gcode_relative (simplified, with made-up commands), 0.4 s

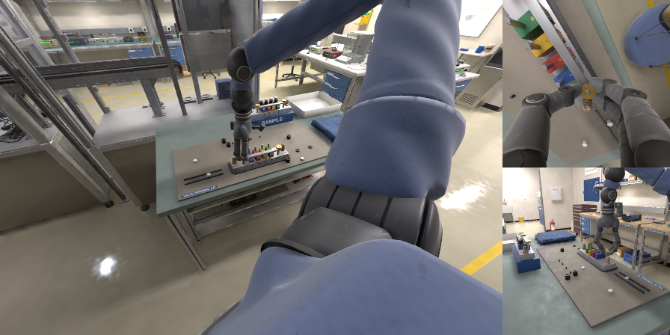R 525 -485 96, 0 0 -100, -49 87 0, 13, tips 0 -18 175, 15 14 177, -15 21 178. Base. Head -48 44. Camera 108 -69 586, 48 -53 -70, -74 -67 0

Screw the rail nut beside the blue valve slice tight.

G91 G1 X0.1 Y-0.4 Z0.3 A0.0 B0.0 C0.0 S21.8
M100 (thumb) 0.0 -16.8 4.7
M100 (index) 0.0 9.8 2.2
M100 (middle) 0.0 18.0 4.0
